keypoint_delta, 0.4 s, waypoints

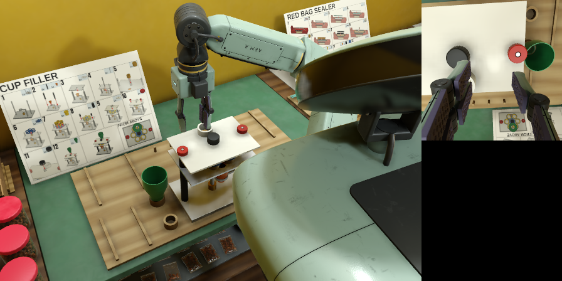R -32 584 712, 0 100 0, -90 0 -43, 46. Base. Camera 864, 1 67 74, 100 -2 0

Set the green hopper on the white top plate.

R454500488482500564517500436 B500500500
